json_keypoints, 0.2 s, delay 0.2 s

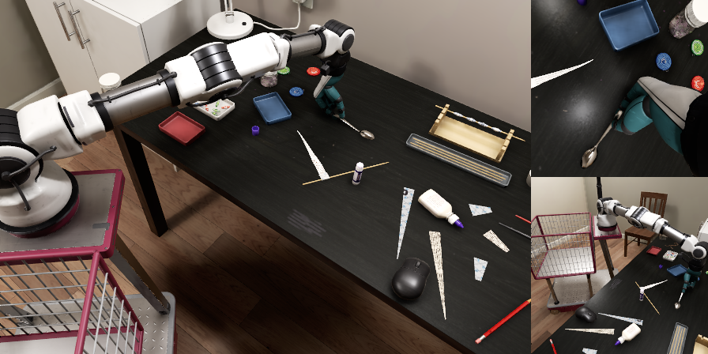R 612 -825 20, -43 -47 -77, 52 56 -64, 2, tips 15 34 124, 16 59 126, 6 44 75, -10 40 66. Camera -313 -539 882, 64 -5 -77, -8 -100 0
{"arm": {"points": [664.5, -768.0, 112.3, 606.5, -831.1, 27.5, 618.1, -818.6, 13.2], "thumb": [14.8, 33.9, 124.3], "index": [15.7, 58.7, 125.6], "middle": [6.3, 43.5, 74.6], "ring": [-10.1, 40.1, 66.3]}}

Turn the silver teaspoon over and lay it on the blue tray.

{"arm": {"points": [664.3, -767.9, 112.1, 606.9, -830.4, 26.7, 617.4, -819.3, 13.8], "thumb": [15.8, 39.7, 122.5], "index": [16.7, 52.9, 123.9], "middle": [6.3, 43.5, 71.6], "ring": [-10.1, 40.2, 63.3]}}
